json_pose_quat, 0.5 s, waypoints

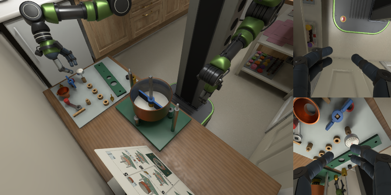R 602 -273 939, -27 18 -95, -66 -75 5, 31, tips 0 -25 145, 12 24 147, -12 23 146. L 153 220 726, 0 0 -100, -100 1 0, 36, tips 0 27 146, 12 -26 147, -12 -26 147. Base. Camera 725 387 1429, -39 -46 -80, -72 70 -4
{"right": {"position": [0.602, -0.273, 0.939], "rotation": [0.035, -0.922, 0.352, 0.158], "gripper": 0.031, "thumb": [0.000, -0.025, 0.145], "index": [0.012, 0.024, 0.147], "middle": [-0.012, 0.023, 0.146]}, "left": {"position": [0.153, 0.220, 0.726], "rotation": [0.001, 0.705, -0.709, 0.001], "gripper": 0.036, "thumb": [0.000, 0.027, 0.146], "index": [0.012, -0.026, 0.147], "middle": [-0.012, -0.026, 0.147]}, "base": [0.000, 0.000, 0.000]}

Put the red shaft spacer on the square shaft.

{"right": {"position": [0.626, -0.337, 0.884], "rotation": [0.102, -0.741, 0.648, 0.144], "thumb": [0.000, -0.024, 0.145], "index": [0.012, 0.023, 0.147]}, "left": {"thumb": [0.000, 0.027, 0.145]}}
